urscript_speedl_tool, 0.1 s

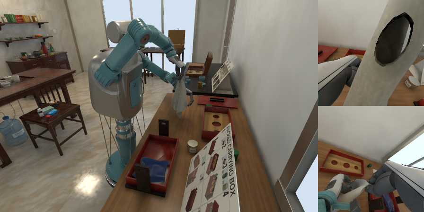R 123 330 999, 1 100 1, 64 0 -77, 0, tips 14 39 125, 21 47 124, 5 47 125. L 175 508 983, -9 66 -74, -99 -14 -1, 16, tips 15 -30 124, 21 -62 125, 4 -61 125. Base. Camera 664, -1 47 88, 100 3 0

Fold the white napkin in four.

speedl(in_tool([0.000, 0.000, 0.000, 0.00, 0.00, 0.00]), a=5) # right
rq_move(255) # right
set_thumb([0.000, 0.000, 0.000]) # right
set_index([0.000, 0.000, 0.000]) # right
set_middle([0.000, 0.000, 0.000]) # right
speedl(in_tool([0.000, 0.000, 0.000, 0.00, 0.00, 0.00]), a=5) # left
rq_move(232) # left
set_thumb([0.000, -0.014, 0.000]) # left
set_index([0.000, 0.012, 0.000]) # left
set_middle([0.000, 0.000, 0.000]) # left
set_base([0.000, 0.000, 0.00])
